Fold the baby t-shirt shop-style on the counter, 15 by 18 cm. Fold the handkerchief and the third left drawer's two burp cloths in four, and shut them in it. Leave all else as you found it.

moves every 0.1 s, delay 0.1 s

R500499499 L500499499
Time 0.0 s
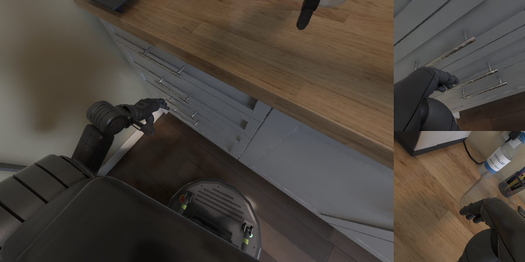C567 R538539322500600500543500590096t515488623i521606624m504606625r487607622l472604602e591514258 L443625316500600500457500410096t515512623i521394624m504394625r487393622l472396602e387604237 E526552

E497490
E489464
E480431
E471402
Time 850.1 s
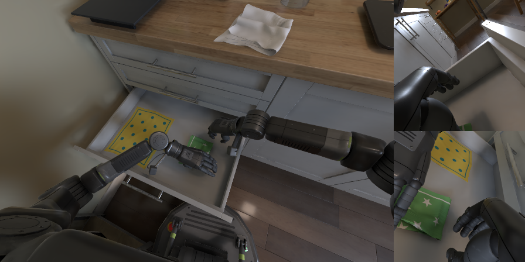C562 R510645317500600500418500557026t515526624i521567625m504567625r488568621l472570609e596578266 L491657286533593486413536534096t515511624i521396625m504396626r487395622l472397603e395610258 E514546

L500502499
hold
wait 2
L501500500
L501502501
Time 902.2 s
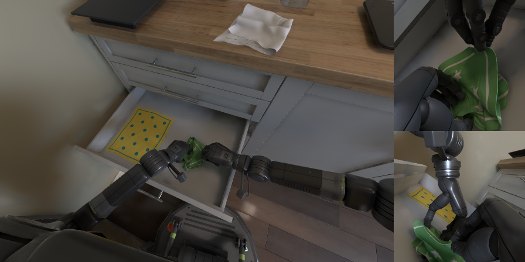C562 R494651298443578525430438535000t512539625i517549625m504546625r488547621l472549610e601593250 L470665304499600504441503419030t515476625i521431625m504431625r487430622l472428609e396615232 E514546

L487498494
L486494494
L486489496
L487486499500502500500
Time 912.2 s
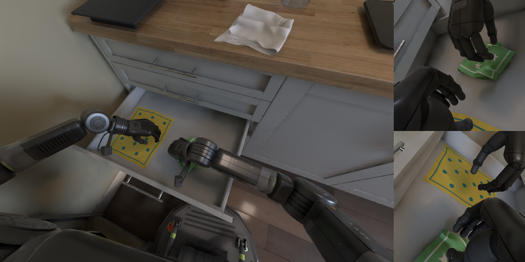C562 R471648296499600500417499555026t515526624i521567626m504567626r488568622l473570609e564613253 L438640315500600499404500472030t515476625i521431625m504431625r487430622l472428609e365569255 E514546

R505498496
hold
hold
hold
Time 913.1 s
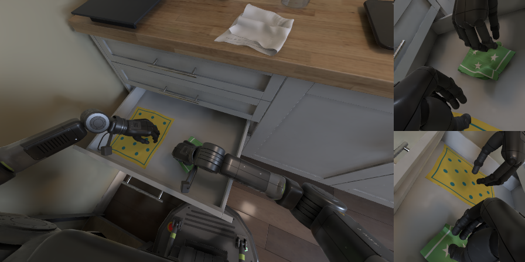C562 R474648293493600504417492555010t515536624i521560625m504561625r488561622l473562609e571615247 L438640315500600499404500472009t515465625i521441625m504441626r487441622l472439609e365569255 E514546

R506505492508497513500t500504499i500497499m500499499 L505499498501504498500t500500499i500501500m500501500
R505507492508497513500t500501500i500499500m500498500 L508500497500506496500t500494499i500505499m500504499l500501500
R503508493508497513500t500504499i500498500m500499500 L511500497500508495500t500491497i499506498m500504498
R503510494508497513500t501510496i500494498m500497499 L513502496501510494500t501486495i499507497m500504498
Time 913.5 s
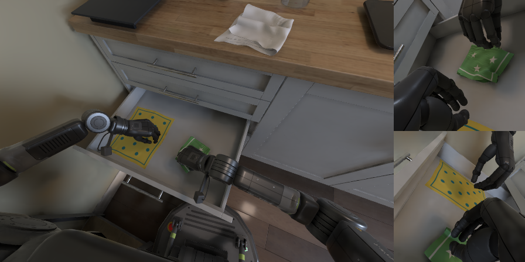C562 R476650291476596514418472549005t515538624i521557625m504558625r488557622l472559609e579617238 L440640314504600500403504478003t516461623i521443625m504443625r488442622l473441609e366573255 E514546

R502512495508498513500t500501500i500499500m500499500 L514503496501511494500t499505502i500498501m500499501
R500516497506498510500t500496502i500502501 L515505496501512493500t500506502
R498521498504499507500m500501501 L515506495501512493500t500505502m500498501
R497520500t500497501 L515507495500511493500t500503501i500498500
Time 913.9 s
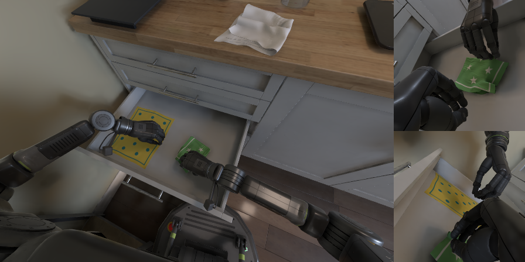C562 R475655289462590521422456544001t515540623i521555625m504556625r488557622l472559609e582617233 L445642313512599500401512491002t515460623i521443625m504444625r488442622l473440609e369579256 E514546

R496516500501500501500 L515508494500511493500t501496499i500502499m500502499
R497508500 L515509494501512493500t501489496i500505498m500503499
L516510494501512493500t502486495i500507498m500504499
L516511494500510492500
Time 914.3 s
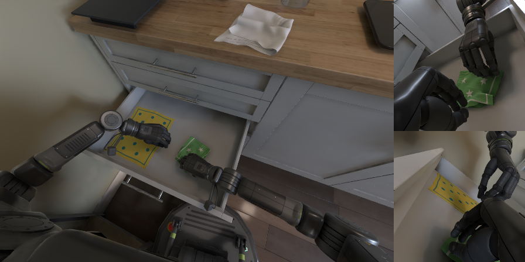C562 R474662290459588523423453543005t515537624i521557626m504557625r488557622l472559609e580618232 L452646311523597497403523510000t516456622i521445624m504445624r488442622l473440609e375590257 E514546

L516513493499509491500t501497499i500503499m501500500
L515518493498508491500t499509503i500499501m500496501
L515521494497508490500t499509503
L515522494497508490500
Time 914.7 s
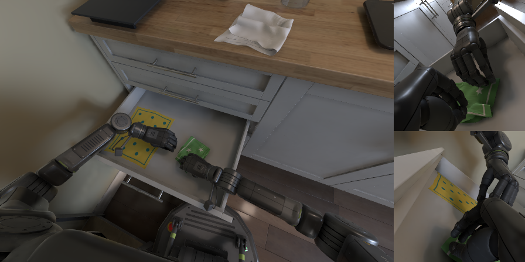C562 R474662290459588523423453543005t515537624i521557626m504557625r488557622l472559609e580618232 L459652308534594492409535521000t515458623i521444625m504444624r488442622l473440609e383599258 E514546

L513521494498507492500
L511517495499505494500
L508513496499504495500
L505506497
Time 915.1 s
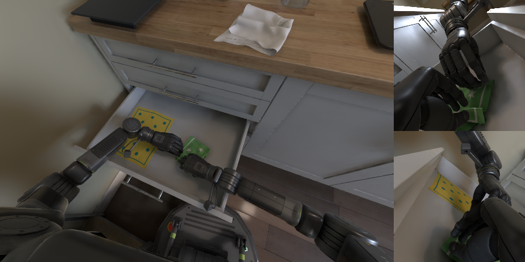C562 R474662290459588523423453543005t515537624i521557626m504557625r488557622l472559609e580618232 L464660306543589486415545528005t515463624i521443625m504443625r488442622l473440609e390606259 E514546

hold
hold
L500499500
hold
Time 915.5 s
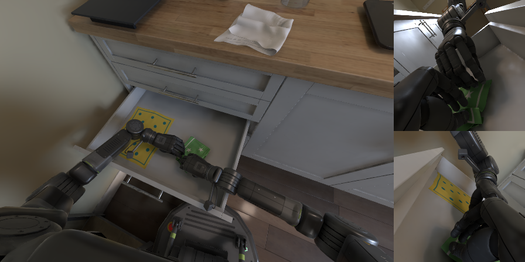C562 R474662290459588523423453543005t515537624i521557626m504557625r488557622l472559609e580618232 L465662305544588485416547529005t515463624i521443625m504443625r488442622l473440609e391606259 E514546

R500500500500500499500 L500500500
R500502500499500498500 L500501499
R499504500497500496500 L500502499
R499505500496500494500 L500503500
R499505500496499493500 L499504500
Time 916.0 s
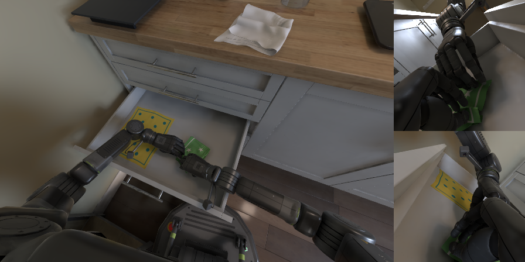C562 R474663290464591520420459544005t515537624i521557626m504557625r488557622l472559609e579618234 L465663305544588485416547529005t515463624i521443625m504443625r488442622l473440609e391606259 E514546

R499504500497499494500 L499503500e499499502
R500502500498500496500 L500502499
R500500499 L500500500
hold
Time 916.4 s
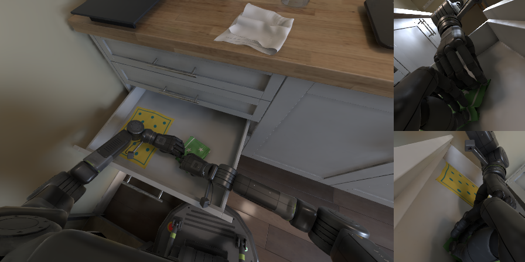C562 R474665290470594517418465545005t515537624i521557626m504557625r488557622l472559609e577618236 L464664305544588485416547528005t515463624i521443625m504443625r488442622l473440609e391606260 E514546

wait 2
Rt500499500
L501500499
hold
L501501499
L501501499
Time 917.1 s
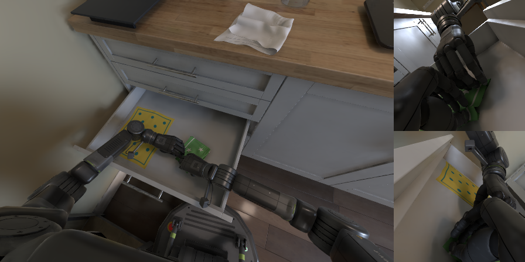C562 R474665290470594517418465545005t515537624i521557626m504557625r488557622l472559609e577618236 L464664306544588485416547528005t515463624i521443625m504443625r488442622l473440609e391606260 E514546

L502501499
Lt500502500
hold
Lt500503501
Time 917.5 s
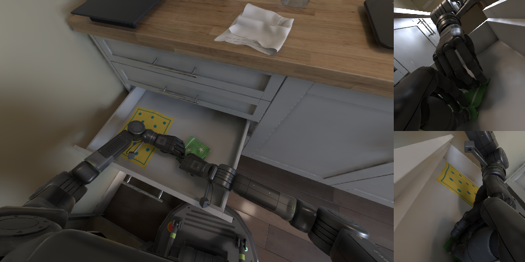C562 R474665290470594517418465545005t515537624i521557626m504557625r488557622l472559609e577618236 L465665305544588485416547529004t515462624i521443625m504443625r488442622l473440609e392606260 E514546

hold
Lt501499500i500501500r500505500l500505500
L500500499t501494498i500504498m500502499r500506500l500506500
Lt501492497i499505498m500503499
Lt501495498
Lt500495498
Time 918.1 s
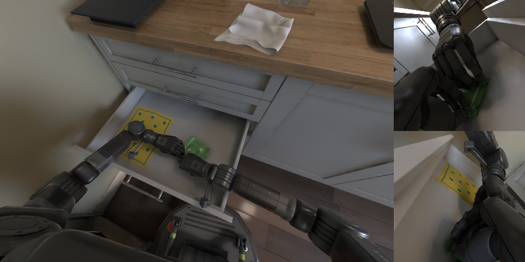C562 R474665290470594517418465545005t515537624i521557626m504557625r488557622l472559609e577618236 L465665305544588485416547529000t515458623i521445625m504445624r488448622l472446609e392607260 E514546

Li500504499
L501499499t501496499
R500500499 L501500499m500499500
Lt501497499i500503499
R500500500 Lt500499500m500499501
R500501500 Li500502499
L501500500t500500501
R500500499 Lt500501500i500502500r500501500
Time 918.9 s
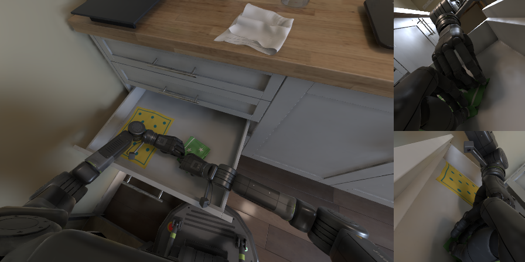C562 R473665290469594517418465545004t515538624i521557626m504557625r488557622l472559609e577618236 L465665305544588485416547528000t515458623i521444625m504445625r488448622l472446609e392607260 E514546

L501500499l500501500
Lt500502501i500502500
Lt500502501
Lt500503501i500501500
Rt500498501 Lt500502501r500501500
hold
Lt500503501
R501500499 Ll500501500
R502500499
R504500498 Lt500502501
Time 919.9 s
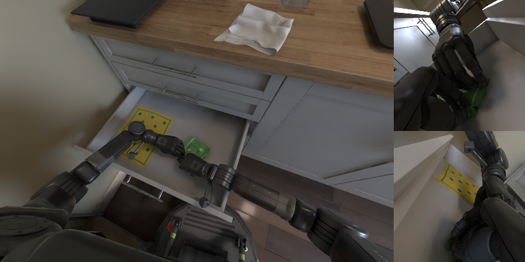C562 R473665290470594517418465545004t515538624i521557626m504557625r488557622l472559609e577618236 L465665305544588485416547529000t515458623i521444626m504445625r488450622l472448609e392607260 E514546

R505501498t500497501
R506501497
R507501497t500496501
R508502497t500495501 Lm500501500r500501500
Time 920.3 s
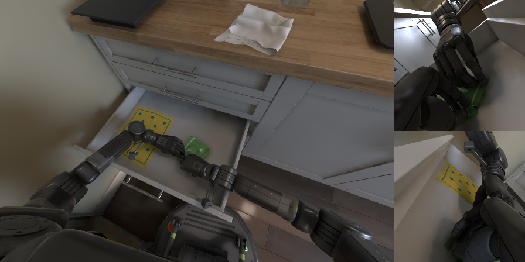C562 R475665289469594517418465545003t515539624i521557626m504557625r488557622l472559609e579618235 L465665305544588485416547529000t515458624i521444626m504445625r488450622l472448609e392607260 E514546

R508502497
R508502497t500494501 Li500502499
R507502497t500493502
R506503497t500492502
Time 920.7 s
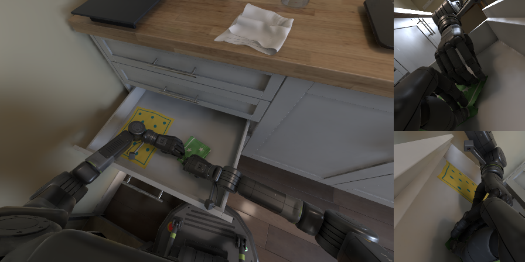C562 R478665288469594517418465545002t515540623i521557626m504557625r488557622l472559609e581617234 L465665305544588485416547529000t515458624i522444625m504445625r488450622l472448609e392607260 E514546

R505502497t500491502
R504502497t500490502
hold
R502503499t500490502
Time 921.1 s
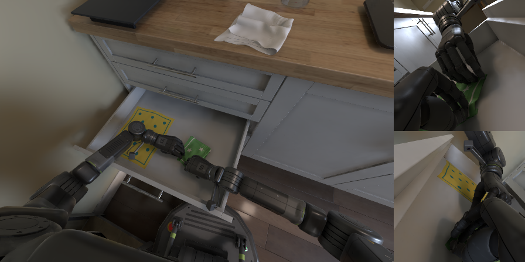C562 R479665288469594517418465545003t515539623i521557626m504557625r488557622l472559609e582617233 L465665305544588485416547529000t515458623i521446625m504445625r488450622l472448609e392607260 E514546

R502503499t500489502
hold
R501499499500500500500
R502496499t500489503
R503492500499500499500t500490503
R505485501
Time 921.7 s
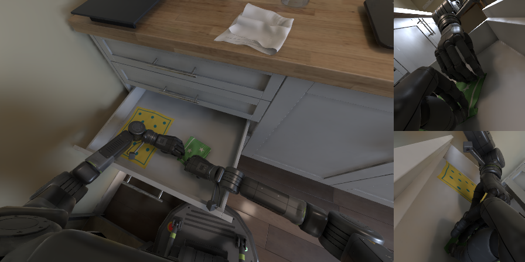C562 R479664288469594517418465545009t515533625i521557626m504557625r488557622l472559609e582617233 L465665305544588485416547529000t515458623i521446625m504445625r488450622l472448609e392607260 E514546

R506477501499500498500t500498501
R508472502499500497500t500506499
R511469502498500495500t500508498
R514470503497500495500t500507498
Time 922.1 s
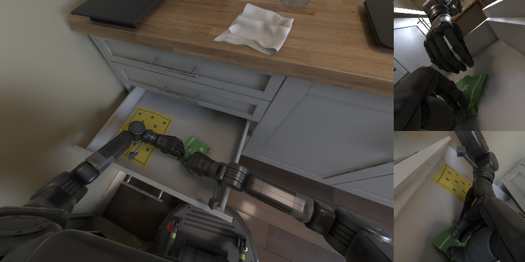C562 R483654288474595515416470546009t515533626i521557626m504557625r488557622l472559609e586614236 L465665305544588485416547529000t515458623i521446625m504445625r488451622l472448609e392607260 E514546

R517472503497500495500t500504499
R520474503497500495500 L501501499
R522475502497500495500
R522479502497500495500
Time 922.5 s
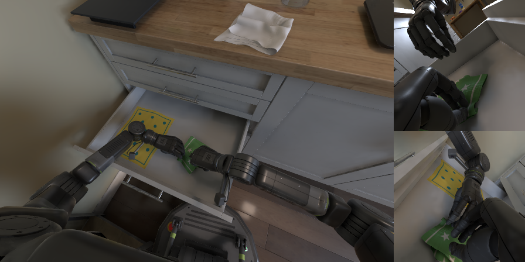C562 R490644289480598511415478547005t515537625i521557626m504557625r488557622l472559609e591608241 L465665305544588485416547529000t515458623i521446625m504445625r488451622l472448609e392607260 E514546

R521482502498500496500 L500500499
R517487502498500497500
R513491501499500498500
R507495500
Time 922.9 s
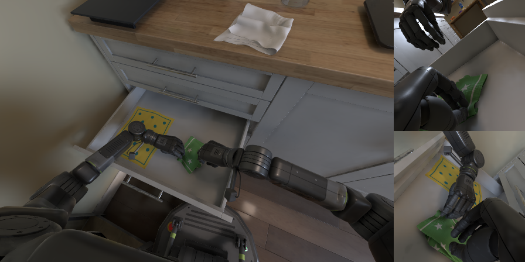C562 R497639290485598508414483548005t515537625i521557626m504557625r488557622l472559609e596604242 L465665305544588485416547529000t515458623i521446625m504445625r488451622l472448609e392607260 E514546

hold
hold
hold
L496498500
L491495501
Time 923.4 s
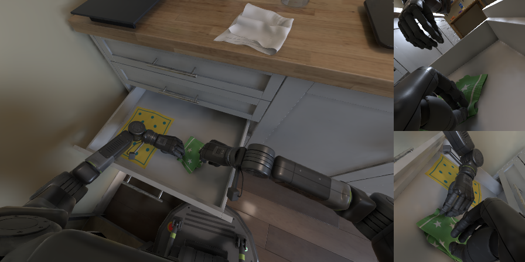C562 R498638290485599508414483548005t515537625i521557626m504557625r488557622l472559609e597603243 L465665305544588485416547529000t515458623i521446625m504445625r488451622l472448609e392607260 E514546

L488489502
L488481503
L488474504501498502500t500503500i500497500m500498500r500494500l500495500
L488471505501497504500t500503500l501495500
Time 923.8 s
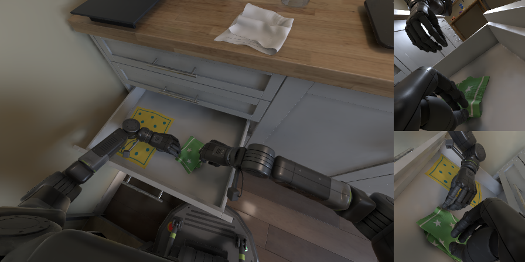C562 R498638290485599508414483548005t515537625i521557626m504557625r488557622l472559609e597603243 L460659307544589486416546528000t515461624i521446625m504445625r488450622l472447609e387603259 E514546

L490477504501497505500r500494500l501495500
L495488502r500496500l500496500
L499496500
hold
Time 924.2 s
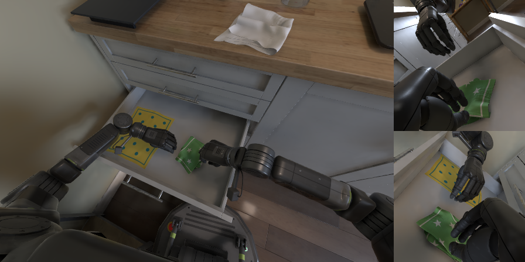C562 R498638290485599508414483548005t515537625i521557626m504557625r488557622l472559609e597603243 L457653308540591488413542526005t515463624i521443625m504444625r488443622l473441609e383599259 E514546

B501501502
B508504513
B518510530
B528517547
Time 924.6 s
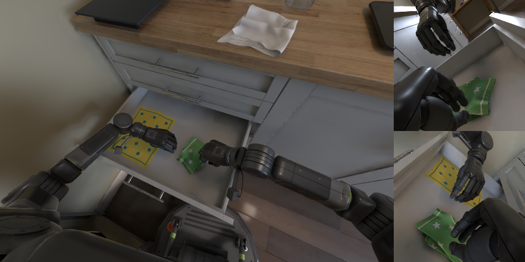C562 R498638291485599509414483548005t515537625i521557626m504557625r488557622l472559609e596603244 L457653309540591488413542526005t515463624i521443625m504443625r488442622l472441609e383599260 E514546

B534522557
B536523561
B534521557
B528517548
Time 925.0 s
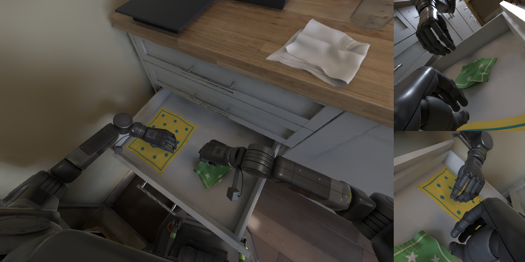C562 R498638290485599508414483548005t515537625i521557626m504557625r488557622l472559609e597603242 L457653308540591487413542526005t515463624i521443625m504443625r488442622l472441609e383599258 E514546

B519512533
B508505515
hold
hold
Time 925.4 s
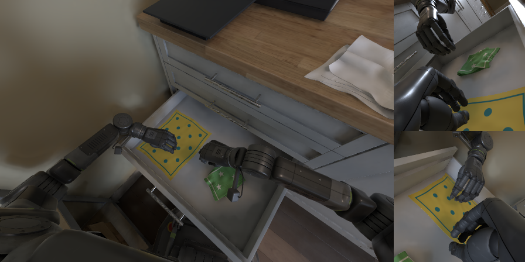C562 R498638289485599508414483548005t515537625i521557626m504557625r488557622l472559609e597603242 L457653307540591488413542526005t515463624i521443625m504444625r488442622l472441609e383599258 E514546

hold
hold
hold
hold
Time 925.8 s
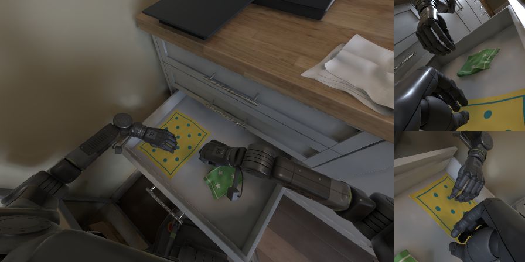C562 R498638290485599508414483548005t515537625i521557626m504557625r488557622l472559609e597603242 L457653308540591487413542526005t515463624i521443625m504444625r488442622l472441609e383599259 E514546

hold
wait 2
Rt500495500i500505500m500505500r500505500l500505500 L502498504501501501500t500506500i500495500m500494500r500495500l500494500
Rt500490500i500510500m500510500r500510499l500509500 L505497509501503503500t500512500i500489500m500488500r500490499l500492500
Rt500485500i500515500m500515500r500513499l500513500 L508495514502505505500t500516500i500484500m500484500r500488499l500485500
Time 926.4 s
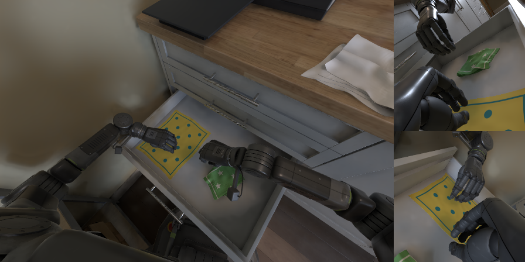C562 R498638290485599508414483548010t515534625i521559626m504559625r488560622l472562609e597603243 L457653309539591488413541527010t515466624i521441625m504440625r488440622l472438609e385599261 E514546

R500499499t500483500i500517500m500517500r500515500l500516500 L509495518503506506500t500518500i500483500m500483500r500486500l500484500
R494499499500501500500t500485500i500515500m500515500r500514500l501514500 L511495522504507507500t500514500i500486500m500486500r500486501l501487500
R487499498500501499500t500490500r500511500 L513496525504508508500r500489500l500491500
R479499498499502498500l500505500 L513496526504508509500l500495500
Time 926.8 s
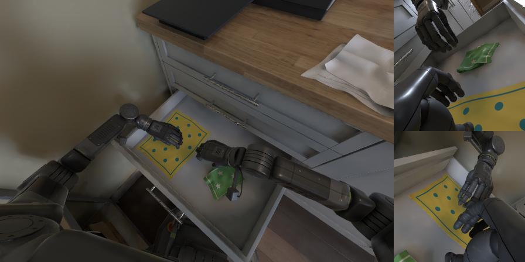C562 R497638290485599508414483548045t515517625i521577626m504577625r488576622l473579609e596603243 L460652316532594488413534535046t515484624i521423625m504422625r488425622l473421609e389600268 E514546

R473499498499503498500 L512497526504508509500
R466500498498504498500 L512497526505508509500
R462501499498505498500 L513498526505508509500
R461502500498505497500 L513500526504508508500
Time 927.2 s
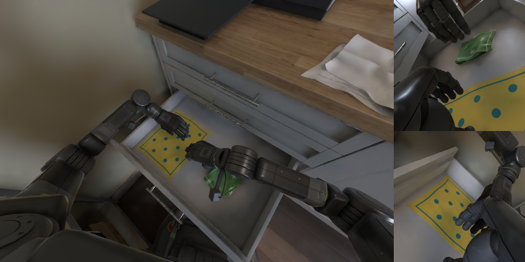C562 R485638290489599506416487552054t515512625i521581626m504581625r488582621l473584609e581610248 L465651328517598491414519548054t514487624i521419625m504418625r488419621l472416610e402599283 E514546

R462502502499505497500 L513503527504508507500
R462503504499505497500 L513508527505508507500
R462504506499505497500 L513513525505508506500
R462504508498504497500 L511517522504507505500
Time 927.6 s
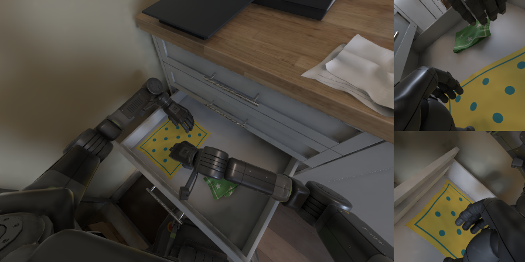C562 R469640291494600504419492558054t515512625i521581626m504581625r488582621l473584609e563613253 L470654339507600495419508558054t514487624i521419625m504418625r488419621l472416610e415596293 E514546

R464505510498503498500e463492518 L509517519504506504500
R465507512499503498500e470483525 L507513514503505504500
R466510513e473477528 L505509510503503503500
R467512513499502499500e472476526 L503504505
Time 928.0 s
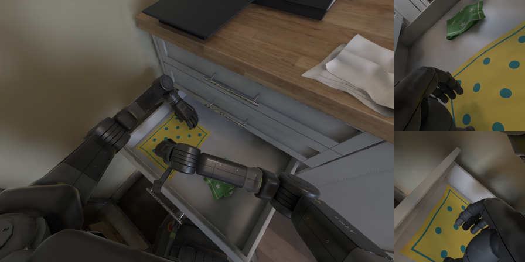C562 R455643295498600502422497562054t515512625i521581626m504581625r488582621l473584609e549607261 L473661346501600499424501565054t514487624i521419625m504418625r488419621l472416610e427594299 E514546

R469515514499502499500e470481518
R471518514499503499500e467490507
R474522513499502499500
R480524511 L500498499500501500500
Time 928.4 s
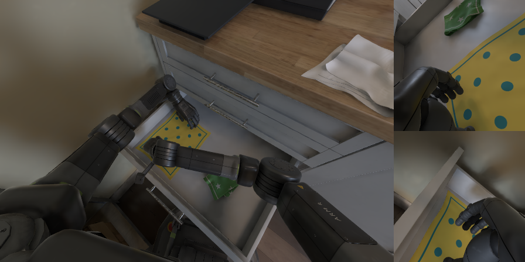C562 R442650301500600500424500565054t515512625i521581626m504581625r488582621l473584609e536602266 L473661347500600500424500565054t514487624i521419625m504418625r488419621l472416610e427594299 E514546

R487525508
R493522504
R496516502
R498508501
